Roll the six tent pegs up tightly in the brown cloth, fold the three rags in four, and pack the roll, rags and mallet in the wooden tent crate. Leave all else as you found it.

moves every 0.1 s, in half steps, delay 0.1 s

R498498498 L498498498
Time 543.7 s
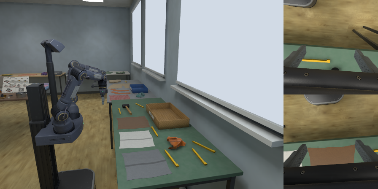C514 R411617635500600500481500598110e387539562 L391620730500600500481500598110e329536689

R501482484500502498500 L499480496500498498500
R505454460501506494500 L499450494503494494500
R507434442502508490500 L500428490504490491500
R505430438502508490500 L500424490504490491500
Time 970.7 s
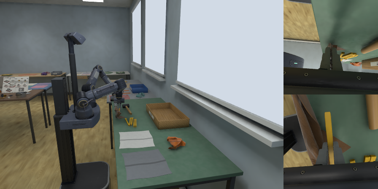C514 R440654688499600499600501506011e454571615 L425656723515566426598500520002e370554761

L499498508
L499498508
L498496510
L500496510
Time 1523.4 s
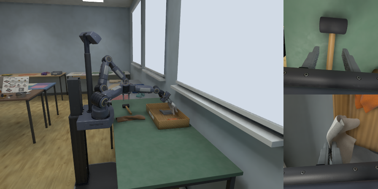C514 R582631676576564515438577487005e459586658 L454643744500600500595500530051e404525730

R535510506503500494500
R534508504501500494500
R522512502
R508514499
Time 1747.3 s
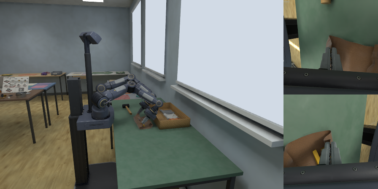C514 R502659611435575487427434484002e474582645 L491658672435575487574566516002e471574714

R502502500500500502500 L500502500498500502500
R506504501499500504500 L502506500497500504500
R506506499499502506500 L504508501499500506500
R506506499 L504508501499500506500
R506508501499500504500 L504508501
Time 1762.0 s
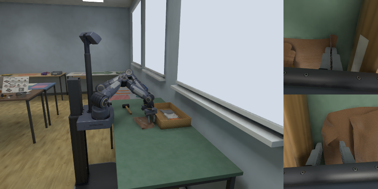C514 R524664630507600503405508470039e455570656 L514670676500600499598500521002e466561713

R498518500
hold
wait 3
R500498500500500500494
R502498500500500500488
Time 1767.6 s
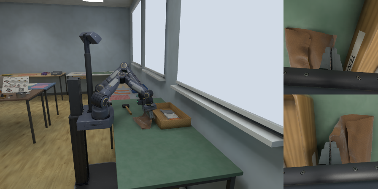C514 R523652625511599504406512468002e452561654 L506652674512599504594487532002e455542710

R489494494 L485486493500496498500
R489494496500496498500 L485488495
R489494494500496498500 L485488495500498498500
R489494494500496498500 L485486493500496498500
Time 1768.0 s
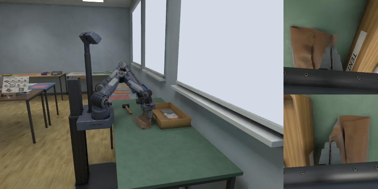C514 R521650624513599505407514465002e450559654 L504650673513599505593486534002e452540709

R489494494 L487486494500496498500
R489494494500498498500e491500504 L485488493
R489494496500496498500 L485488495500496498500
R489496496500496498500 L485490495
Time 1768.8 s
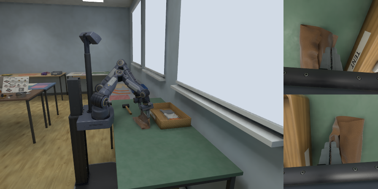C514 R516649623515599507409517462002e447556654 L498646671515599506591483538002e448535707

R489496496500498498500 L485494493500498498500
R489496494501498496500 L483494495500498498500
R489496494 L483494493502498498500
R487496494500498498500 L481494492502498498500
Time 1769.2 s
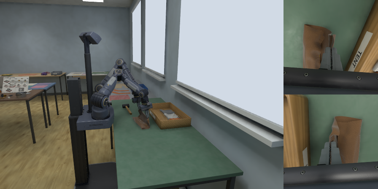C514 R514648622517598507410519460002e445555654 L495645670517598507590481539002e446533706

R489496496500498498500 L483494493500496498500
R492498497 L491496496500498498500
hold
hold
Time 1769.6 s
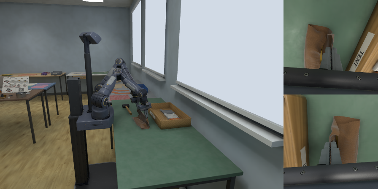C514 R513648621518598508411520460002e444553654 L492644669518598508589480540002e444531704

hold
R498496498500500498500 L494496497500500498500
R496494497 L492492497
R494492497500500498500 L492492497
R494492497500500498500 L492492497502500498500
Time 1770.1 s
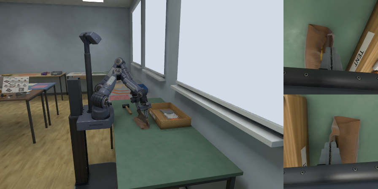C514 R513647621518598508411520460002e443553653 L492643668519598508589479540002e443530704

R496492497501500496500 L493492495
R496492497 L493492495
R494494497502500498500 L491494496500498498500
R494494497502500498500 L491494496
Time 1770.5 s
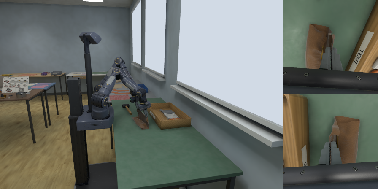C514 R512646621520598509411522460002e442552653 L491642668520598509589478540002e442529703

R494494497501500496500 L492492497503500496500
R494492497 L494492497
R494494497500500498500 L492492497
R494494497502500498500 L492492497500500498500
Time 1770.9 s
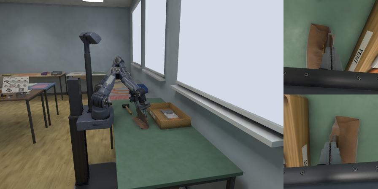C514 R511645621522597510412524460002e441550653 L489641667522597510589476540002e441528702

hold
L496498499500500498500
hold
hold
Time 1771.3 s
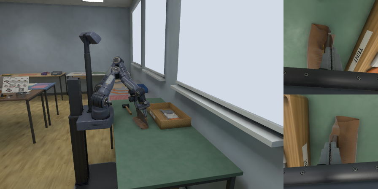C514 R511644620522597511412525460002e440549652 L489640667523597510588475540002e439527702

hold
hold
hold
hold
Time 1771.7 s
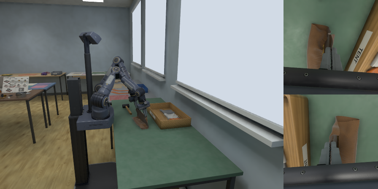C514 R511644620522597511412525460002e440549652 L489640667523597510588475540002e439527702

hold
hold
hold
hold
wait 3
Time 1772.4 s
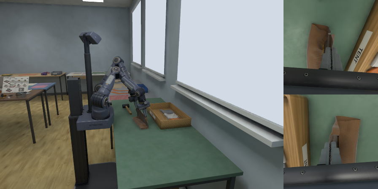C514 R511644620522597511412525460002e440549652 L489640667523597510588475540002e439527702

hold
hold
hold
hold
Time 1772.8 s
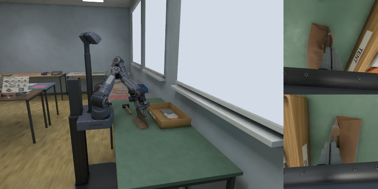C514 R511644620522597511412525460002e440549652 L489640667523597510588475540002e439527702

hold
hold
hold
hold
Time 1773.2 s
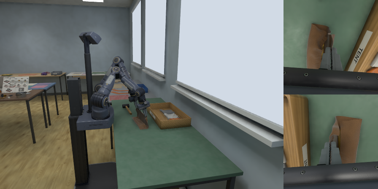C514 R511644620522597511412525460002e440549652 L489640667523597510588475540002e439527702

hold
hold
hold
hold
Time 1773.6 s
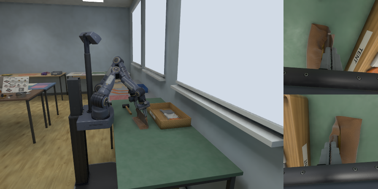C514 R511644620522597511412525460002e440549652 L489640667523597510588475540002e439527702

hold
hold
Le508506512
Le515516529
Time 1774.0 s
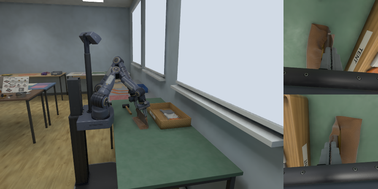C514 R511644620522597511412525460002e440549652 L489640667523597510588475540002e439527702

Le517524538
Le519528542
Le521532542
Le521534542
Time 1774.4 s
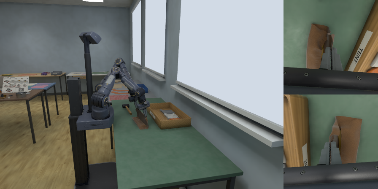C514 R511644620522597511412525460002e441549652 L489640667523597510588475540002e443531710

Le521538542
Le519538538
R493500495498500498500 L491502496502500498500
R485502493501500496500 L483504493
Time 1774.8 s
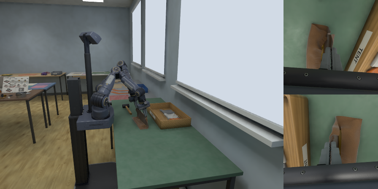C514 R510644620522597510412525460002e440549652 L489640667523597510588475540002e447539719

R481504490501500496500 L479504490503500496500
R483504491 L481504490
R485504491500500498500 L481504492500500498500
R485502493501500496500 L481504492500500498500
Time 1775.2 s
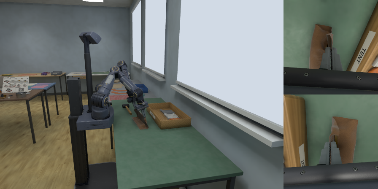C514 R507645619524596511412527460002e439548652 L485641665525596511588473540002e447539717

R483502493501500496500e493500503 L481502492503500496500e505502495
R483504493501500496500e495502503 L481504492503500496500e505502493
R485506491 L483506493
R485506491501500496500 L483508493501500496500
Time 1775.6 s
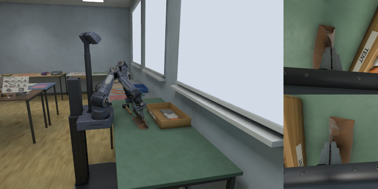C514 R504646618527596511413529460002e437548652 L481642664527596512587471539002e448538716

R487506492503500496500 L483510491503500496500
R485508493503500496500 L483510493503500496500
R487508494501500496500 L485510493503500496500
R487508494501500496500 L485512493501500496500
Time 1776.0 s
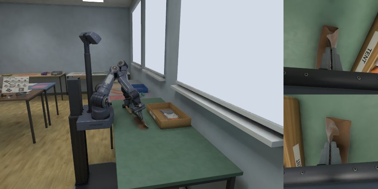C514 R501648616529595513414532461002e437547651 L478645662529595513586468539002e449538713

R487508494501500496500 L483512493501500496500
R485510491503500496500 L483510493503500496500
R487510494503500496500 L485510493503500496500
R487510494501500496500 L485512493503500496500
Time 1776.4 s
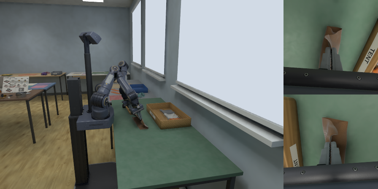C514 R499650615532594514415534461002e438547651 L475647661532594515585465538002e451539710

R487508494501500494500 L485512493503500496500
R487508494 L487512494503500496500
R489512494503500496500 L487514494501500496500
R491514496503500496500 L489514496501500496500
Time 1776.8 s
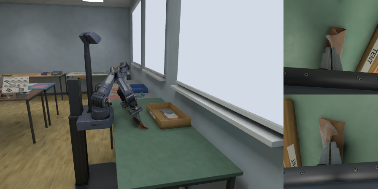C514 R496652614534593515416537461002e438547652 L472650659534593516585462538002e454540705

R491514496503500494500 L489514496503500494500
R491512494 L489516496
R489512494501500496500 L489516494503500496500
R491512496501500496500 L491514496501500496500
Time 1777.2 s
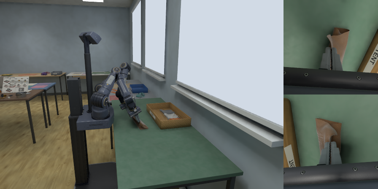C514 R495655613537591516417540462002e441550653 L470654659537591517583459538002e457542701

R491514496503500494500 L491514496501500494500
R491512494 L491514496e511508474
R494506497 L492508497502500498500e504502478
hold
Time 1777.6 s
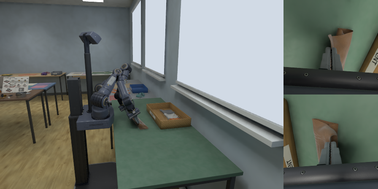C514 R493658612539590518418543462002e443554654 L469657658540590518582457537002e460545697

hold
hold
R498498498500502498500
R498500498 L498500500
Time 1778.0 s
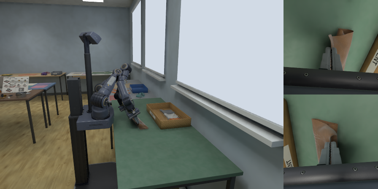C514 R493658613539590518418543462002e443554654 L469657658540590518582456537002e460545696

R496504497 L496504499e510512502
R496506497500500498500 L496510499500500498500e516522501
R496508497 L496512499e518526501
R494510497500500498500 L496512499500500498500e518526503
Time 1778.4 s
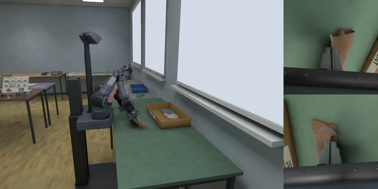C514 R493659612541590518418544463002e443556655 L469658658540590518582456537002e462547696

R494510497500500498500 L496510499e515528505
R494508499 L494512499502500498500e518530503
R496508499502500498500 L494512499e516528501
R496508497503500496500 L496510497500498498500e516526501
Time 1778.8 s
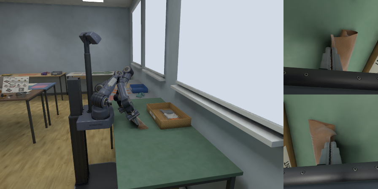C514 R492661612541589518419545463002e444559656 L468661658541589519581455536002e466552697

R496508497 L498510498500500498500e513520498
R496508499 L498512500500500498500
R496510497 L498512500
R498510498 L500512500
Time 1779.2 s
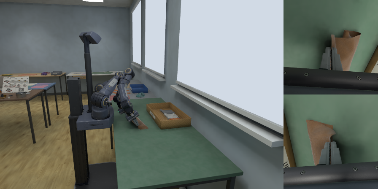C514 R492664612543588519419547464002e446562657 L468664658542589519581454537002e468557696

R498510500 L500512500e509518506
R498510500 L500512500e510524510
R498510498 L500510500e509520506
R498508498 L500510502
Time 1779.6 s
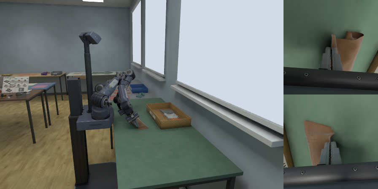C514 R491666612542589519419547463002e447564658 L468666658542589519581454537002e470561697

R498504500
hold
hold
R498500498500502500510 L498498498500500500510
R496500497500500500507e497508504 L496500497500500500508
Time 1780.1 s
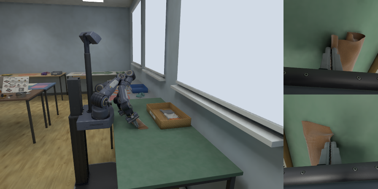C514 R491667612543588519419547463002e448566658 L468668658542589519581454537002e471562697

R494500497500500500514 L494500497500500498514
R494500497 L492500499e504510501
R494500497 L494500497e507514507
L496500499e505512507
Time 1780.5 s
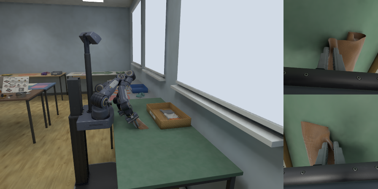C514 R491667611542589519419546464016e448567659 L467668657543589519580453537013e471563696

R496498499 L496498499
R494490499 L494492497
R491482496 L491484496500500502500
R489478496499500504503 L489476496499500506500
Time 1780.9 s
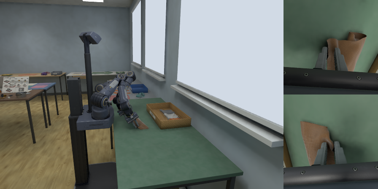C514 R490667611542589519419546464016e447566659 L467667657542589519580454537016e472564697

R491476496499500508500 L491474496499500508503
R494482497 L494482497
hold
hold
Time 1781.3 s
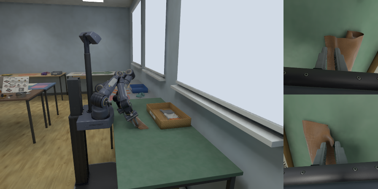C514 R489662610539590518418543463019e446559656 L465663657539590518582457537016e469560699

R498500500
hold
hold
hold
R509490498501498508508 L503490507493502505508
